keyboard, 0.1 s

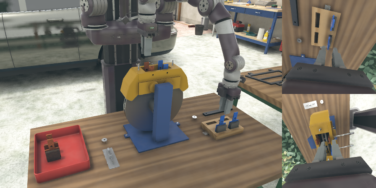R 26 272 924, 0 100 -2, -38 1 93, 22. L 397 530 884, 0 100 -1, 38 -1 -93, 24. Base. Camera 1377, 1 46 89, 100 -1 0

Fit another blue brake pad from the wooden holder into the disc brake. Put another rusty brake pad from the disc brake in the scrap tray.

R> f6
